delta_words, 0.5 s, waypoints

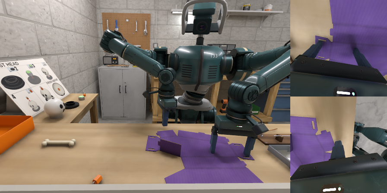R 92 312 582, 1 100 -1, -17 1 99, 0. L 293 328 420, 0 100 -1, -99 0 13, 100. Base. Camera 341, 0 31 95, 100 -2 0

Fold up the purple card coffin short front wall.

R right 3 down 19 near 14 ccw 3 open 1 L down 15 ccw 1 open 1 B500500500
